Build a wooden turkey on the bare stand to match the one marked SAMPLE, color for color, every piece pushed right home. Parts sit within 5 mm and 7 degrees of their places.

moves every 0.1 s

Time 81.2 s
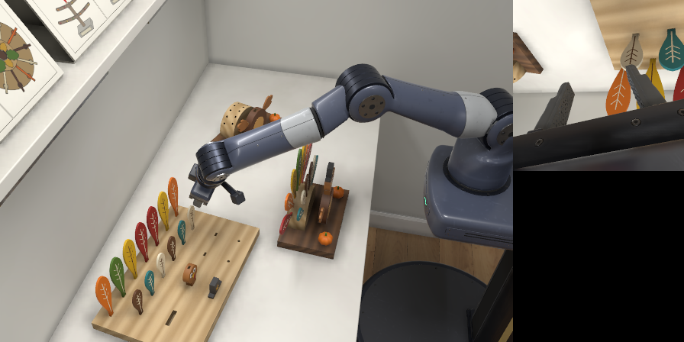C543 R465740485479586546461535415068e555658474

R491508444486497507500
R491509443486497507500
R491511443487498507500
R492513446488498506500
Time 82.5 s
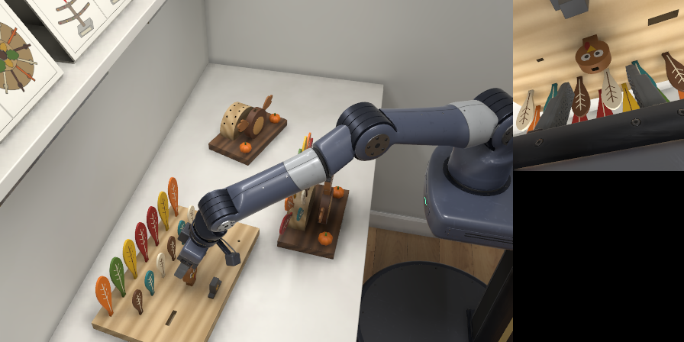C543 R457752442462591515463500407068e555671461

R501506501
R501513501
R501518501
R500518501500500501500
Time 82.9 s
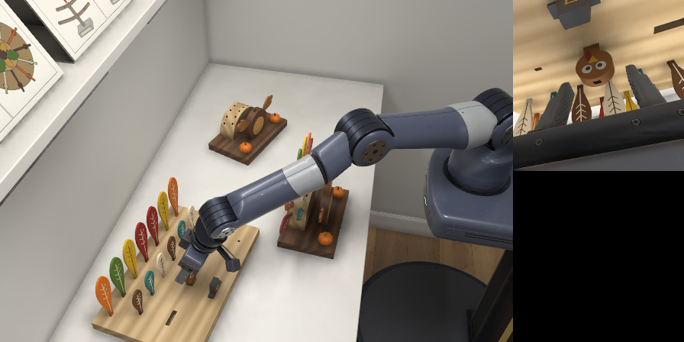C543 R457758442462591515463500407068e555675461

R501516501
R501512501
R501509501
R501506501
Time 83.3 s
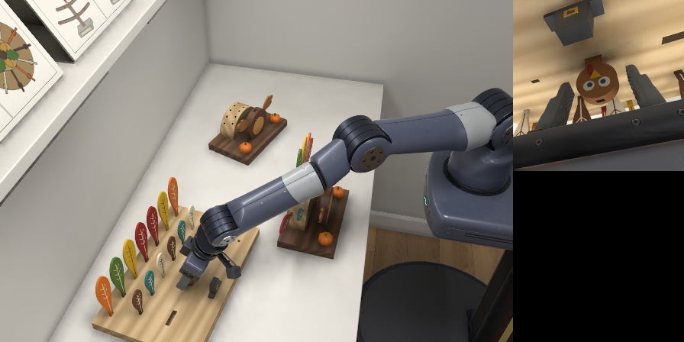C543 R457764442461591515463500407068e554679461

R501503501
hold
hold
R501499500500500500460
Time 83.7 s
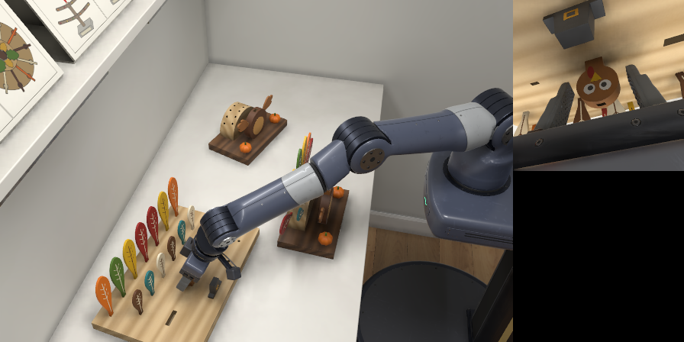C543 R457765442461591515463500407068e554680461

R501499500500500500460
R501499501500500500460
R501498501500500500460
R501498501500500500460
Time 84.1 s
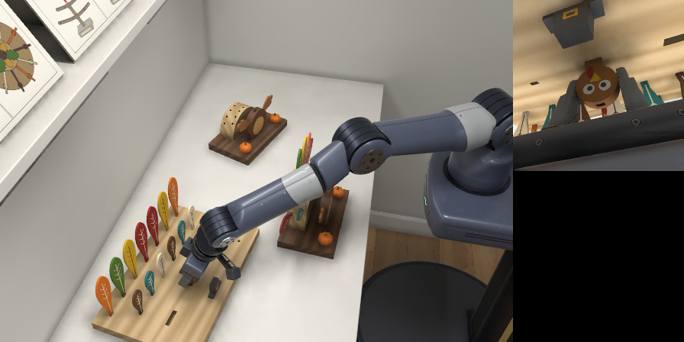C543 R457765442461591515463500407045e554680461

R502499500500500500490
R502499501500500500490
R501499501500500500490
hold
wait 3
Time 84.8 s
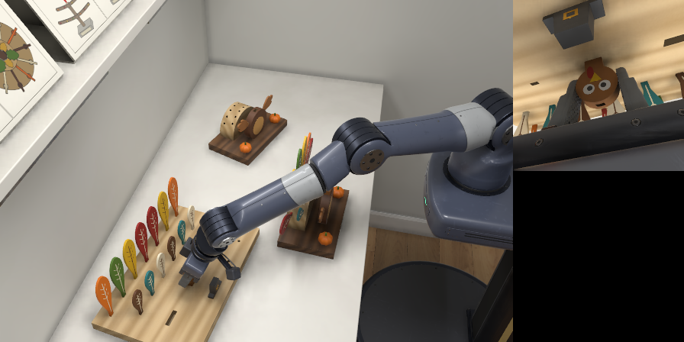C543 R457765442462591515463500407045e554681461

R501490500
R501481500
R501473501
R502470504
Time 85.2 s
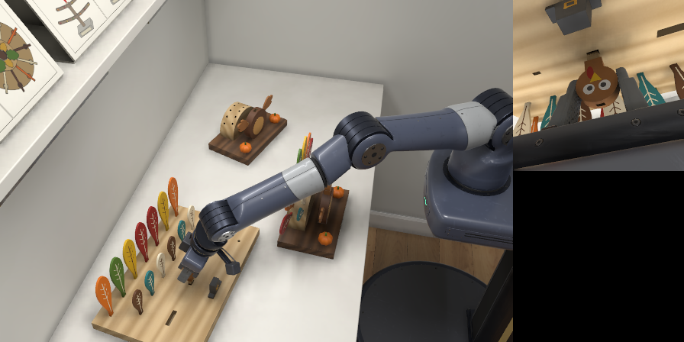C543 R457760442462591515464500407045e555676461

R506468517
R509470532500501500500
R512474543500502500500
R515480550
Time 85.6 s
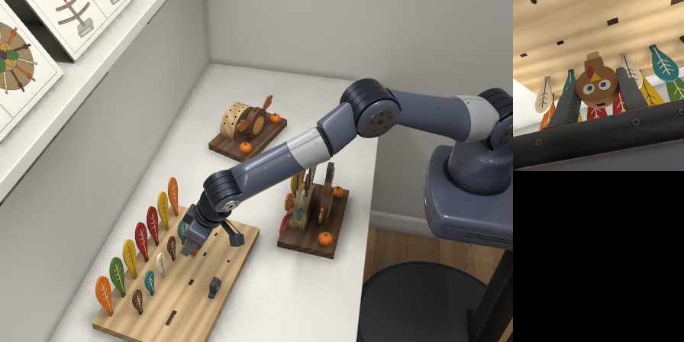C543 R459747451461591515463500407045e557658467

R516484552500502499500
R515486552
R515487553500502500500
R515488553500503500500
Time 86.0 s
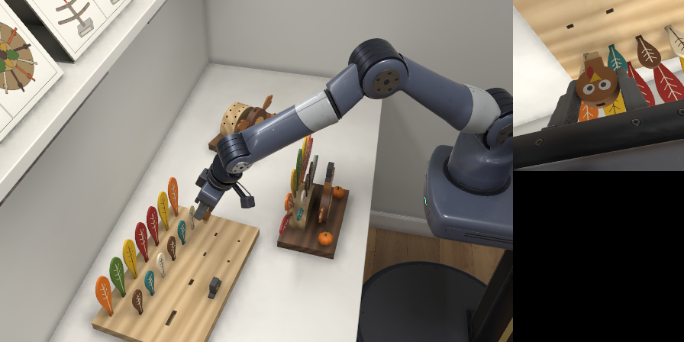C543 R467740476462591516460500408045e561643479

R515489554500503500500
R515490553500502500500
R516490553500502500500
R516491553500503499500
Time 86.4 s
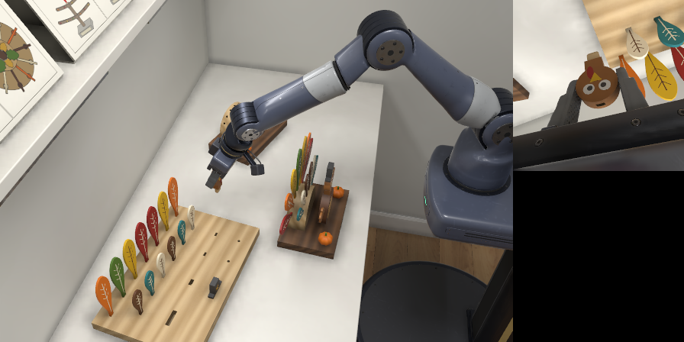C543 R473737496463591517457500410045e565635491

R515492554500503500500
R515492553500502500500
R516493553500502500500
R516493554500503500500
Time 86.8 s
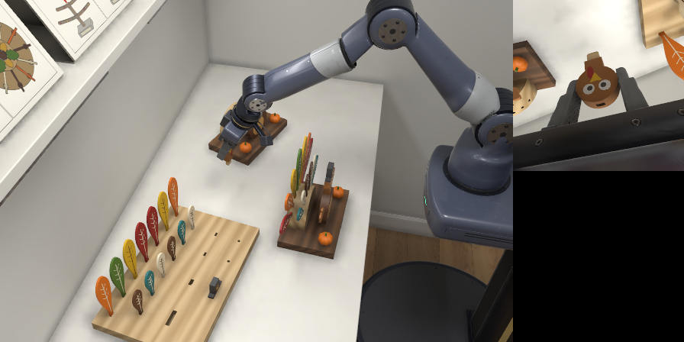C543 R480733522463591518454499411045e569630502

R515494554
R515494554500502500500
R516495554500503500500
R516495554
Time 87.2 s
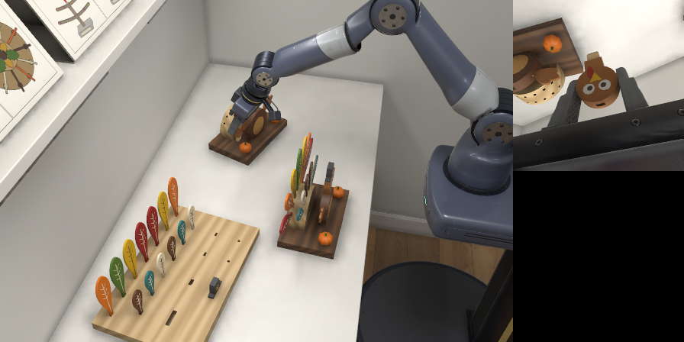C543 R487731545464591519450499413045e573628513

R516496554501502499500
R515498553501502499500
R515499554500502500500
R515500552500502500500
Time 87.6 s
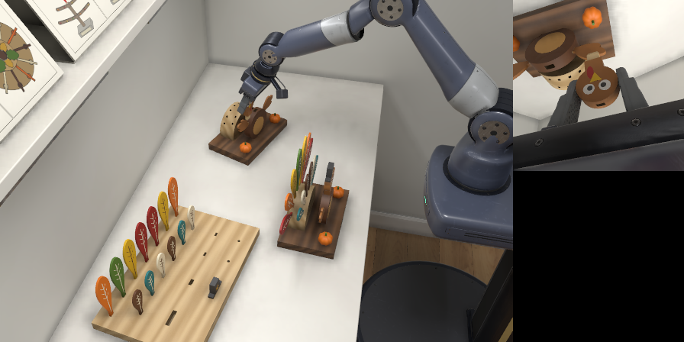C543 R493731568466592521448500414045e576630524

R514503547500502500500
R511506537
R508506524
R505506513
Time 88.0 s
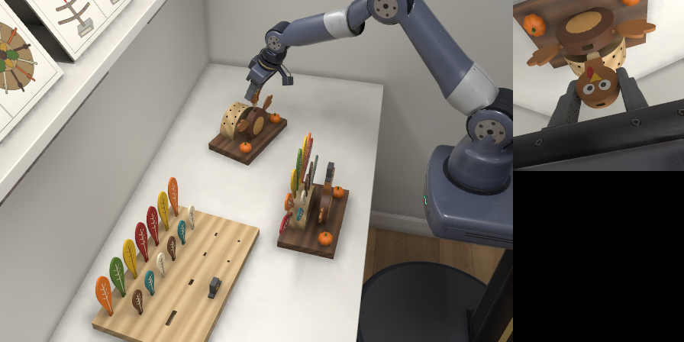C543 R498732584466592521447500415045e577633533

R503504505
hold
hold
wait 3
R501499499
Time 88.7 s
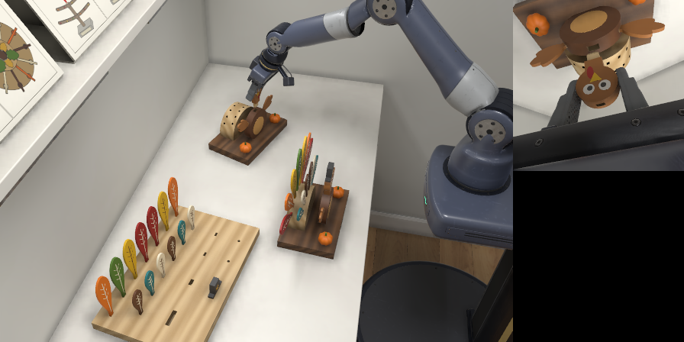C543 R499734586466592521447500415045e577634534

hold
R500499499
hold
R501499499
R502499499500501501500
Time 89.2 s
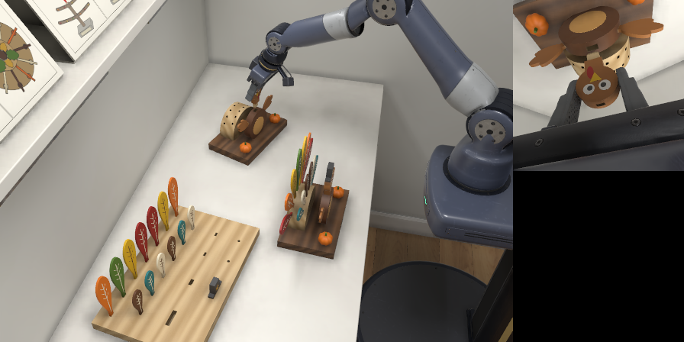C543 R498734586466592521447500415045e577634534

R502502499501501502500
R502505499501501502500
R501506499
R501506500
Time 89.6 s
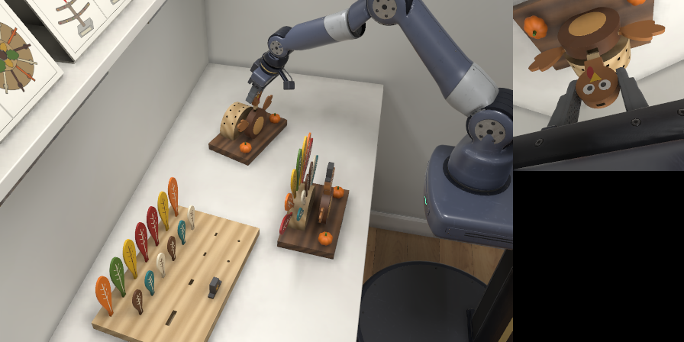C543 R499736586465591522446499416045e577634534

R501507500
R501507500
R501504500
hold
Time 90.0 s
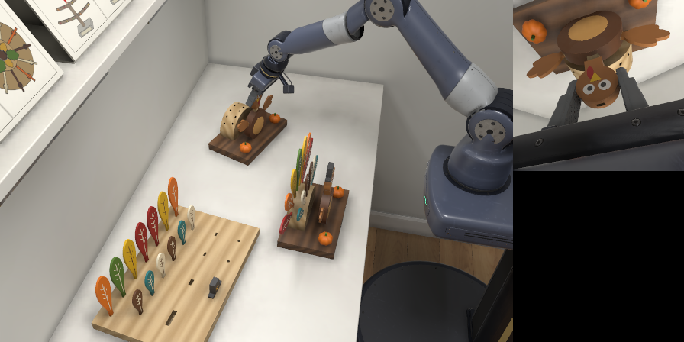C543 R499739586465591522446500416045e576636534

hold
R501503500
R501507500
R501507500
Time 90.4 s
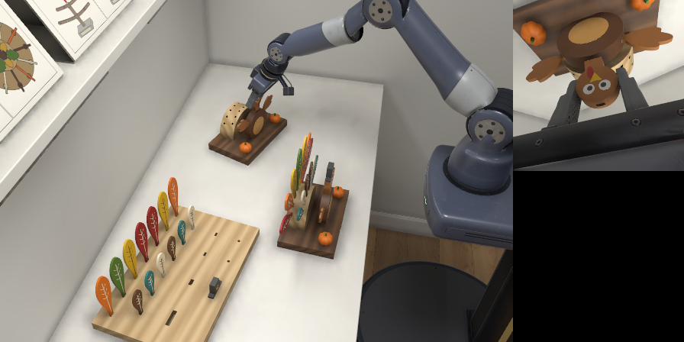C543 R499741586465591522446499416045e576637535

R501506499
hold
hold
hold
R501501499500500500513
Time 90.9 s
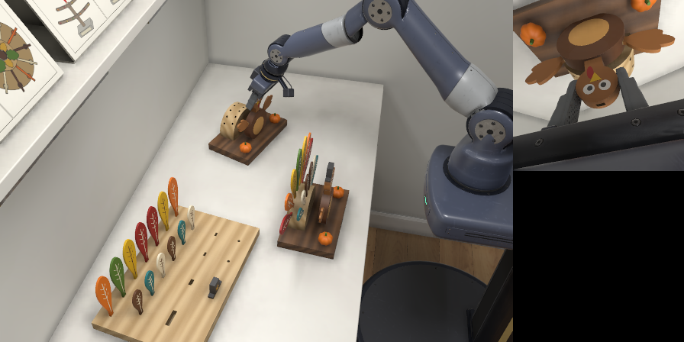C543 R499742586464591523446500416045e575637535

hold
R501499500
R501496500
R501489500
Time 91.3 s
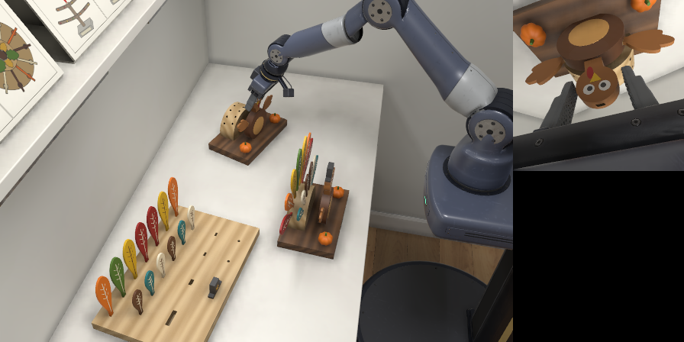C543 R499741586465591523446500416058e575637535

R501481499500500500478
R502471499
R501468496
R498477480500496498500
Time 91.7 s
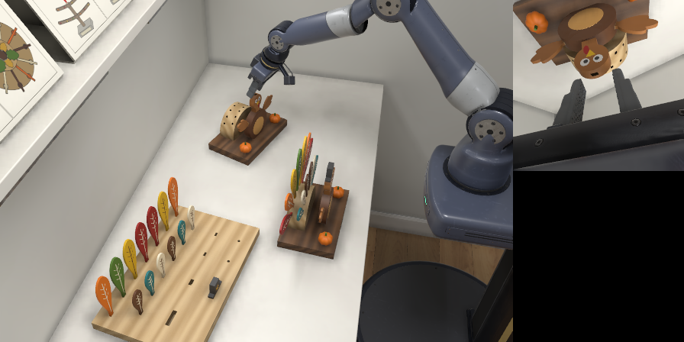C543 R499730584465591523446500416036e579632532

R495491461501491496500
R493500450501488496500
R492505447501486495500
R492507446501484495500
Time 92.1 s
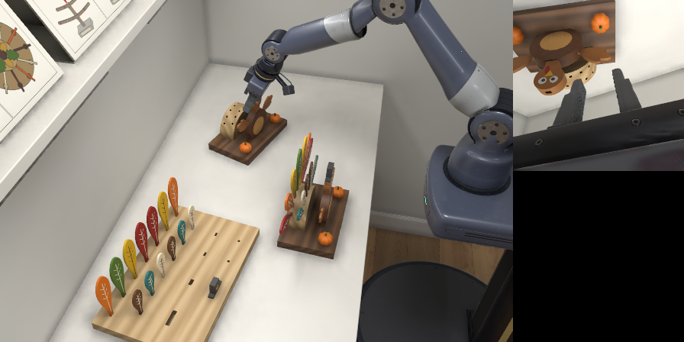C543 R495730566467593518460504408036e577628523

R493509446501483495500
R493509447500482495500
R493509447500481495500
R493509446500480495500
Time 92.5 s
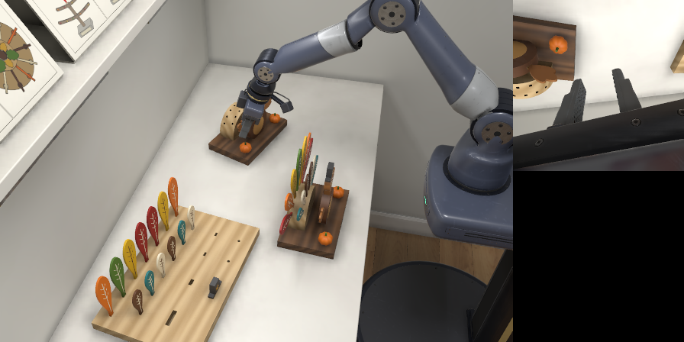C543 R491734542470595511487507401036e573628514

R493510446500480495500
R493510446500479495500
R493510447500478496500
R493510446499478497500
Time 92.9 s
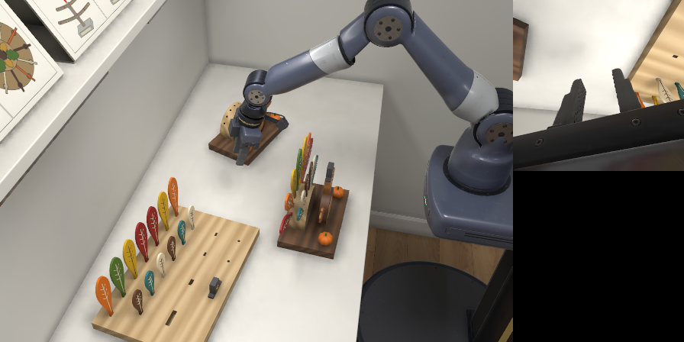C543 R487740516476597502523507403036e569631505

R493509447499479497500
R493510447498478497500
R493511446498478498500
R493510448498479499500
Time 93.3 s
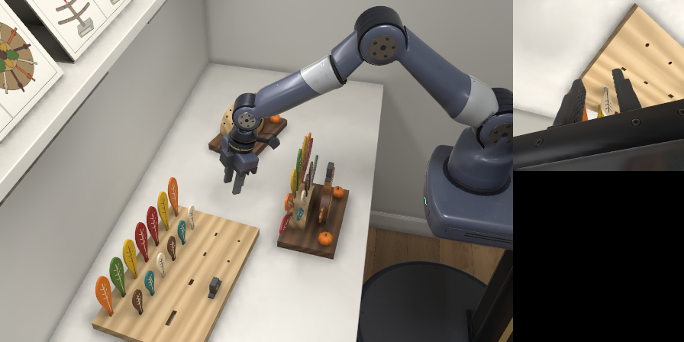C543 R483745493481598493553504415036e564637496

R493510447498479499500
R493510448498480499500
R493511446497480500500
R493511447497481501500
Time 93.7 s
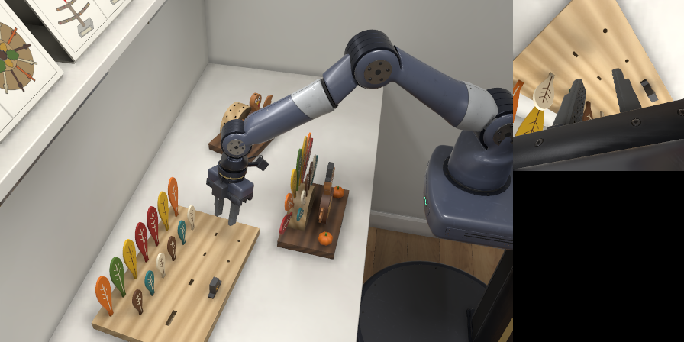C543 R479749470485598485576501435036e559645486

R493511448497482501500
R493511448498483500500
R493511451498485501500
R494510455497487501500
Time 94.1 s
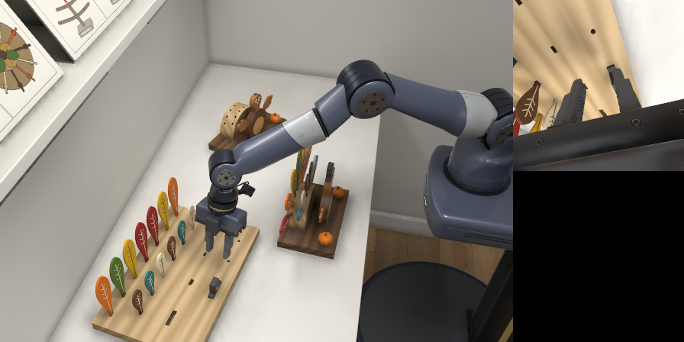C543 R475755448489597479589500455036e555656476

R496509463497490501500
R497507475498494501500
R499504485499496501500
R500501494
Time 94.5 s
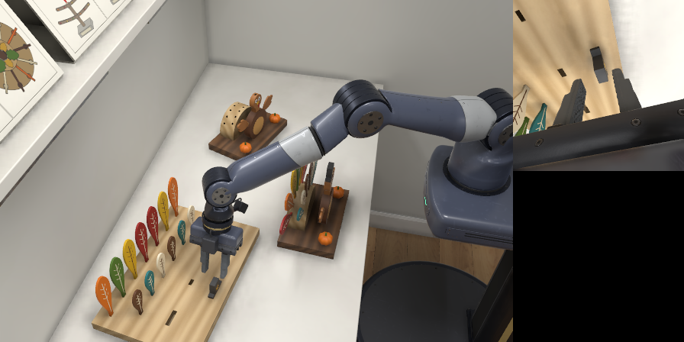C543 R474758438490597476593500464036e554664471

hold
R501499500
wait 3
R500499502
hold
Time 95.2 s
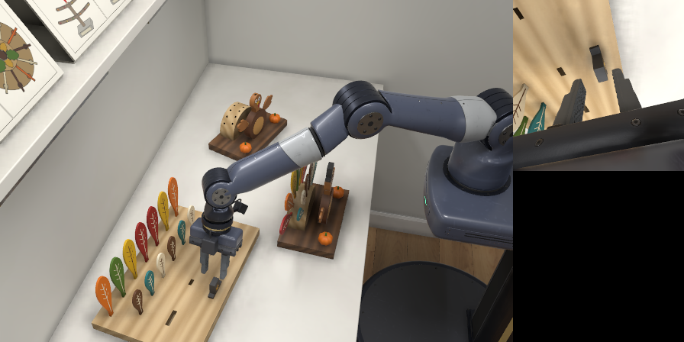C543 R473758438490596476593500463036e554665471

R501499502
hold
R501498501
hold
R501502499
R501509497
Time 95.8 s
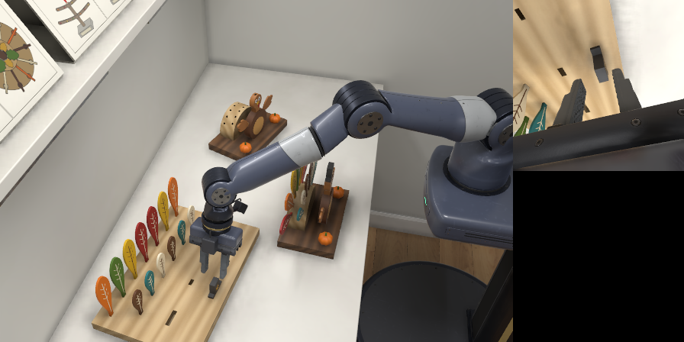C543 R473758438490596476593500463036e554665471

R501516494
R500520493
R500518495
R500513497
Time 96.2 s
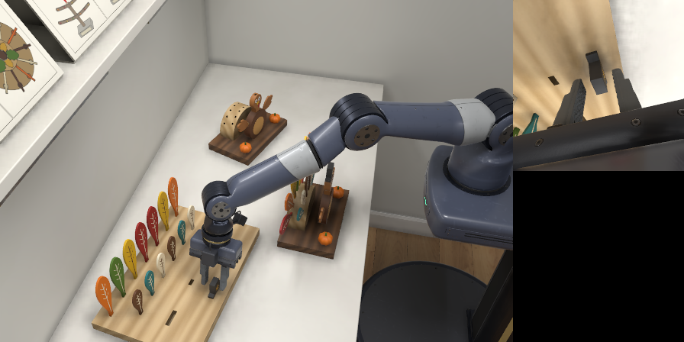C543 R473765435490597476593500463036e552672469

R500507498
hold
hold
R501499501500500501464
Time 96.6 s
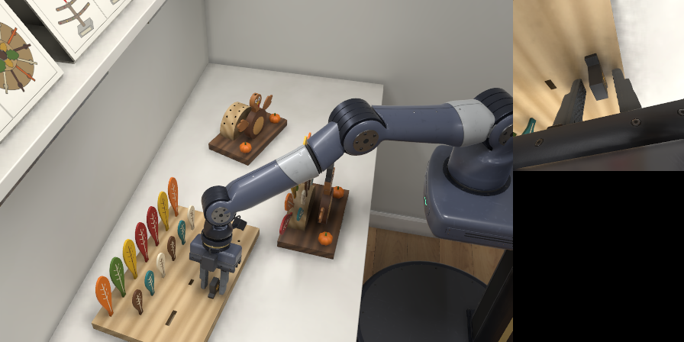C543 R473768434490596476593500463036e552674469

hold
hold
hold
R501499501
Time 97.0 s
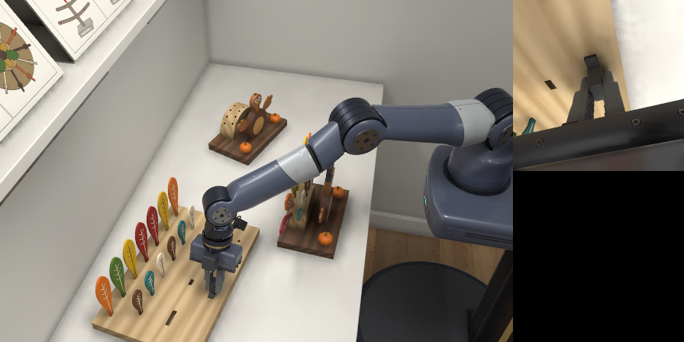C543 R473768434490596476593501463014e552674468

hold
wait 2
R501491501
R501482501
R501474501
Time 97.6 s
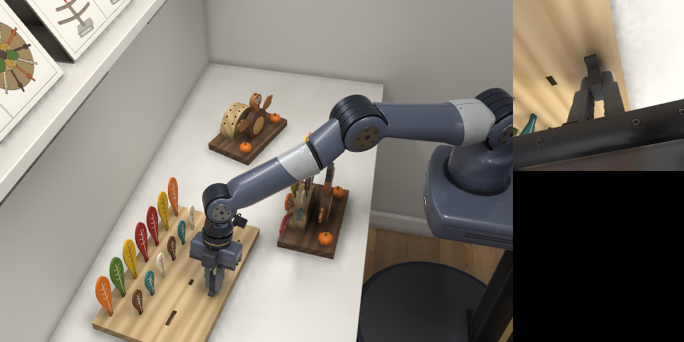C543 R473765435490596476593501463013e553671469

R501472504
R504473520500501499500
R507476538
R509480549500502500500
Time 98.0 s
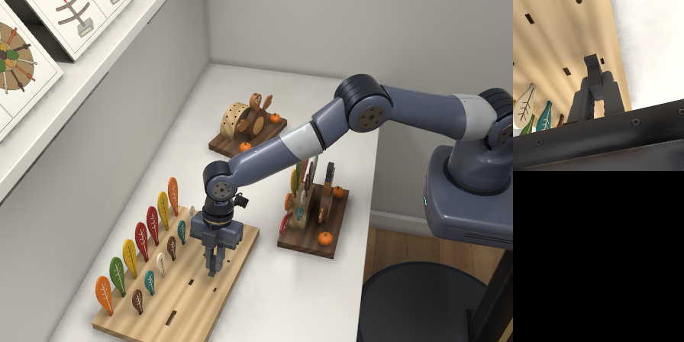C543 R474755440490596476593501463013e555660473

R510483552500502500500
R510484553500502500500
R510485554
R509485555500502500500
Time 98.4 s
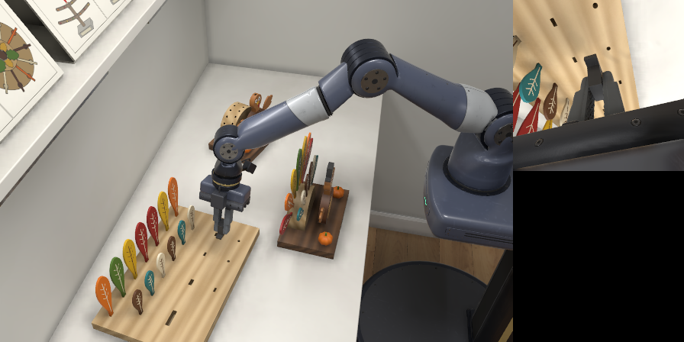C543 R478747465489596476592501460013e558647486

R509486555
R510486555500502499500
R510487555501503499500
R510486554501503500500
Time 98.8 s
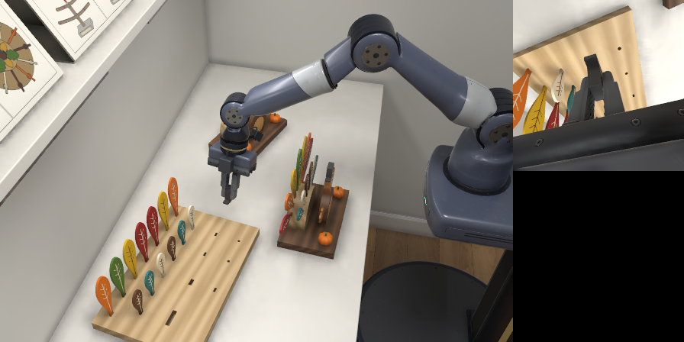C543 R482742489488596476590500457013e561641498

R510486555500502500500
R510487554500502500500
R509488554500503500500
R509488554501503500500
